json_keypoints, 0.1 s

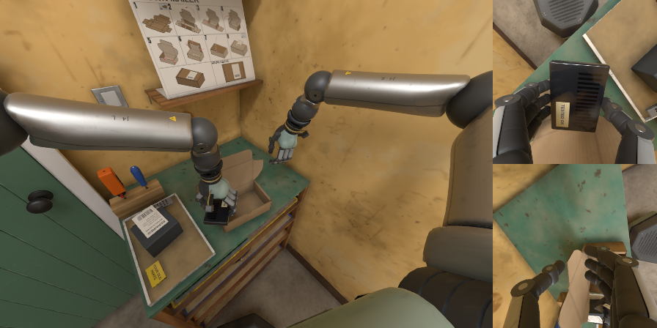R 618 -281 1049, 28 20 -94, -94 -12 -31, 30, tips 0 -25 145, 23 23 147, 0 23 147, -23 22 147. L 485 -25 976, 0 -3 -100, 34 94 -3, 75, tips 0 49 145, 23 -44 147, 0 -44 146, -23 -44 147. Base. Head -16 41. Camera 137 -25 1466, 72 -21 -66, -28 -96 0
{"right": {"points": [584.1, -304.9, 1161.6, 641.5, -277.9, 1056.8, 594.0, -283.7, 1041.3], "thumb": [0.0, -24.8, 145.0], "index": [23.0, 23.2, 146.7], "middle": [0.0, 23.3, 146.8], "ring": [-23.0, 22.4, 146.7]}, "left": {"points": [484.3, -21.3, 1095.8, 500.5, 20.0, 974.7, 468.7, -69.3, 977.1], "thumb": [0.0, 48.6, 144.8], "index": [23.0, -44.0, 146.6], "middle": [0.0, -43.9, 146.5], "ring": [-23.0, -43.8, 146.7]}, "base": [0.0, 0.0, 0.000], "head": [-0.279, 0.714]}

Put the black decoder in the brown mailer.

{"right": {"points": [584.1, -304.8, 1161.5, 641.6, -277.7, 1056.6, 594.0, -283.6, 1041.1], "thumb": [0.0, -25.1, 144.7], "index": [23.0, 23.6, 147.1], "middle": [0.0, 23.2, 146.6], "ring": [-23.0, 22.2, 146.6]}, "left": {"points": [507.8, -67.8, 1087.3, 513.9, -31.4, 966.4, 508.0, -110.9, 968.4], "thumb": [0.0, 30.3, 143.1], "index": [23.0, -34.6, 145.9], "middle": [0.0, -34.5, 145.8], "ring": [-23.0, -33.2, 145.8]}, "base": [-0.1, 0.0, 0.000]}
